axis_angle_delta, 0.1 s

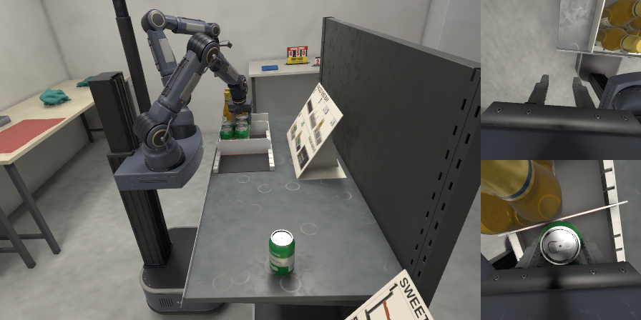R 368 198 93, 4 25 -97, 99 -17 0, 65. L 228 472 275, 0 0 -100, 1 -100 0, 40. Base. Camera 442 -1154 652, -6 86 -50, 100 3 -7

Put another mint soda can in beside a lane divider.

right position: 0.0 0.0 -0.3; rotation: -0.53 0.85 0.00 0.1; gripper: 8.0
left position: 0.0 0.0 0.0
base: 0.0 0.0 0.0
